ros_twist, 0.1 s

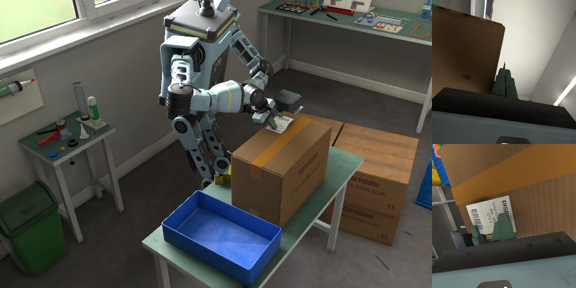R 430 -299 310, 37 32 -87, -28 -85 -44, 0. L 438 -208 311, 95 -31 0, 0 0 100, 0. Base. Camera 728 -1812 1293, -29 77 -57, 94 33 -3

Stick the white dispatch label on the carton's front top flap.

right_twist: {linear: {x: 0.000, y: 0.000, z: 0.000}, angular: {x: 0.00, y: 0.00, z: 0.00}}
right_gripper: {position: 0.000}
left_twist: {linear: {x: -0.002, y: 0.005, z: 0.007}, angular: {x: -0.04, y: -0.01, z: -0.01}}
left_gripper: {position: 0.001}
cmd_vel: {linear: {x: 0.000, y: 0.000}, angular: {z: 0.00}}
